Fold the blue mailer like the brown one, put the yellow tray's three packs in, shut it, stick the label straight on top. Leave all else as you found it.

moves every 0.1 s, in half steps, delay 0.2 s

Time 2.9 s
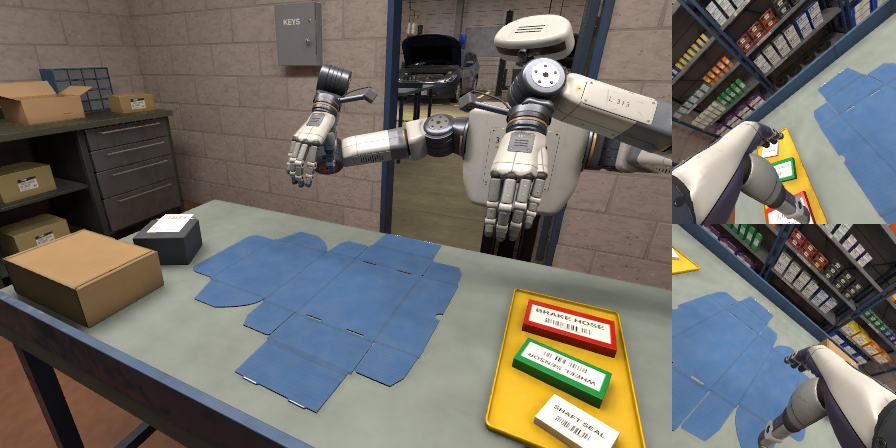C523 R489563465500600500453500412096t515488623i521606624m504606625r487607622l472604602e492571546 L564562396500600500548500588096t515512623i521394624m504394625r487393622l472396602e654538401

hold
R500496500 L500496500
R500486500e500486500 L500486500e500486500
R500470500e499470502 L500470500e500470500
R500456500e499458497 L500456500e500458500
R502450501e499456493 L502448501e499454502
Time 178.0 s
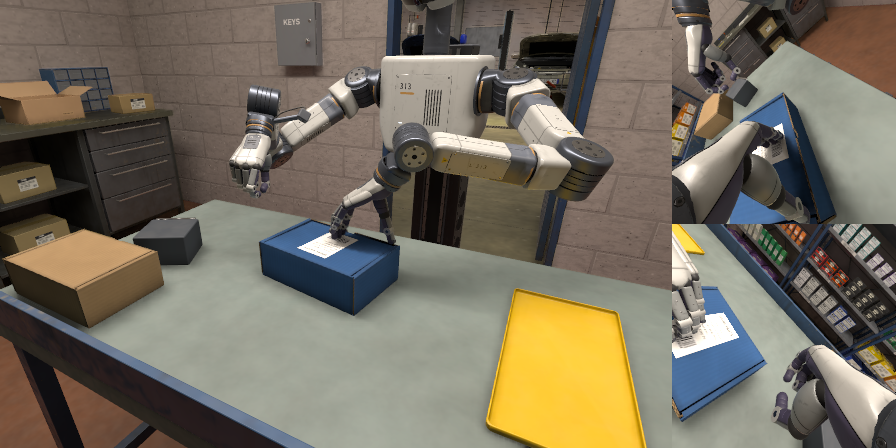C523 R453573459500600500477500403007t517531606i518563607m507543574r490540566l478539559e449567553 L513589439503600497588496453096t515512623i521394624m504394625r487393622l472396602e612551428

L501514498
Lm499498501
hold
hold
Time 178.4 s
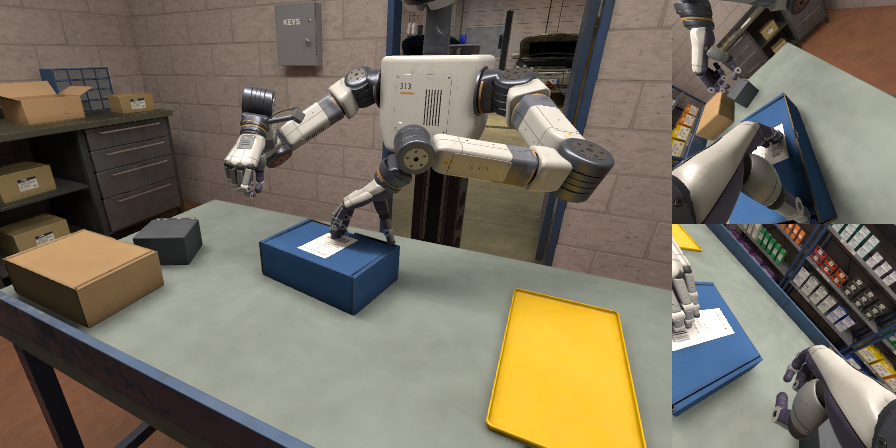C523 R452574460500600500477500403007t517531606i518563607m507543574r490540566l478539559e449567554 L513589439502600498588497453096t515512623i521394624m504395625r487393622l472396602e612552429

hold
Lm500497501
R496502496
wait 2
Lm500496500
hold
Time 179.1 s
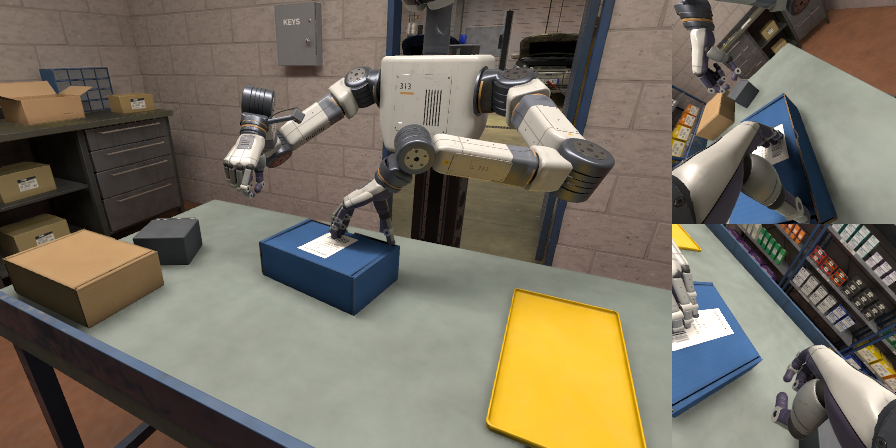C523 R451574459500600500477500403007t517531606i518563607m507543574r490540566l478539559e449567554 L513589439502600498588497453096t515512623i521394624m504395626r487393622l472396602e612552429

Rt500496500i499504500 L498512499m499496500
Rt499486501i498515500 L499484497
Rt497481510i497523514 L502446496
Rt498476517i498532518 L512422486499492497500m500501500
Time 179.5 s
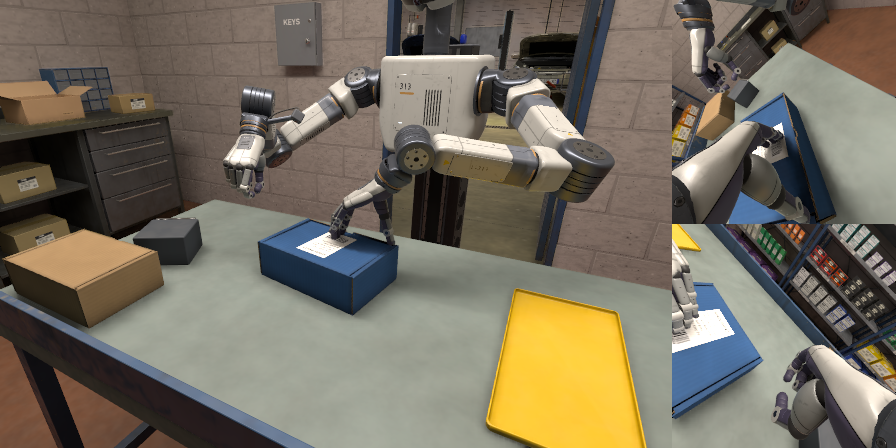C523 R451574459500600500477500403008t517531606i518564607m507543574r490540566l478539559e449567554 L513589439502600498588497453096t515512623i521394624m504392625r487393622l472396602e612552429

Rt498470514i499529512 L526424475501480503500m501503500
Rt502475507 L541446458502470505500
R503500499t500486501 L549464448503466508500
Rt500495499 L551476443503464508500
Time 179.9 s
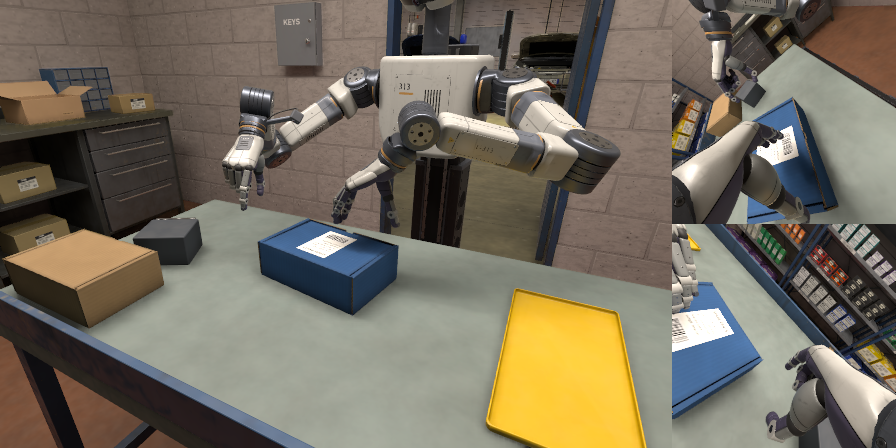C523 R451574459500600500477500403061t515497624i515603625m507543574r490540566l478539559e449567554 L517575435502600498592497461096t515512623i521394624m504393625r487393622l472396602e617546427

R500502500 L549478444501464507500
L547478443501464507500e565482508
L547478443501464507500
L547478443503464508500
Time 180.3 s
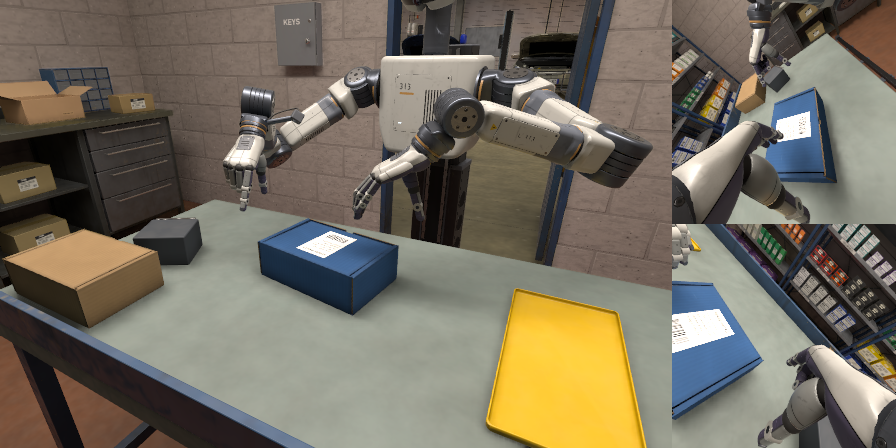C523 R451574459500600500477500403070t515488623i515604624m507543574r490540566l478539559e449567554 L527570424497600499599503485096t515512623i521394624m504393625r487393622l472396602e631543428

L544480444503466508500
L531486462499476506500
hold
L501500498
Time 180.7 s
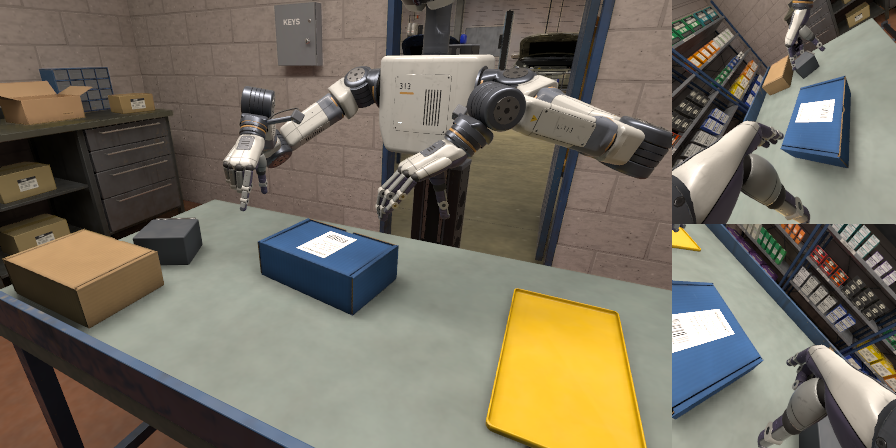C523 R451574459500600500477500403071t515488623i515604624m507543574r490540566l478539559e449567554 L535566414492600500599508507096t515512623i521394624m504393625r487393622l472396602e640541430

hold
hold
hold
hold
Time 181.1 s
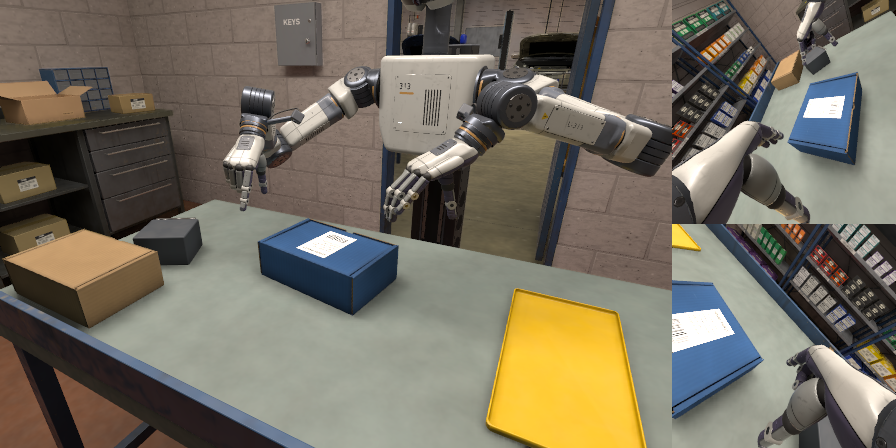C523 R451574459500600500477500403071t515488623i515604624m507543574r490540566l478539559e449567554 L536565412491600498599509512096t515512623i521394624m504393625r487393622l472396602e642541431

R502498501
hold
hold
hold
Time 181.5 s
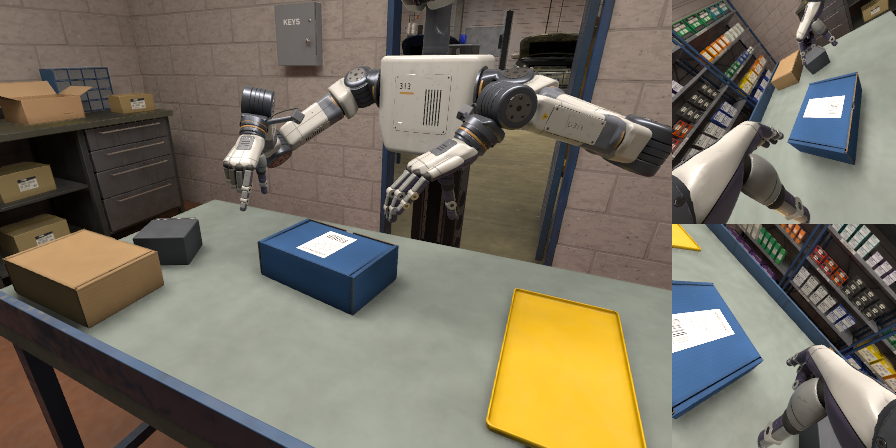C523 R451574459500600500477500403071t515488623i515604624m507543574r490540566l478539559e449567554 L536565412491600498599509512096t515512623i521394624m504393625r487393622l472396602e642541431

hold
hold
hold
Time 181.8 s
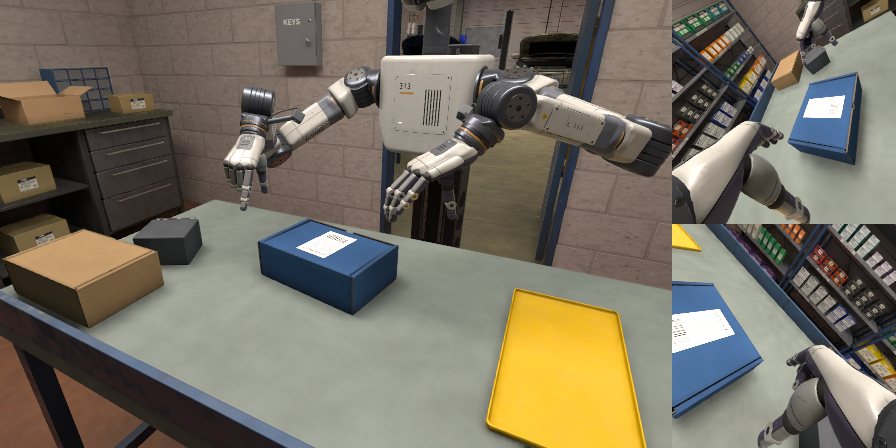C523 R451574459500600500477500403071t515488623i515604624m507543574r490540566l478539559e449567554 L536565412491600498599509512096t515512623i521394624m504393625r487393622l472396602e642541431

hold
hold
hold
hold
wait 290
done
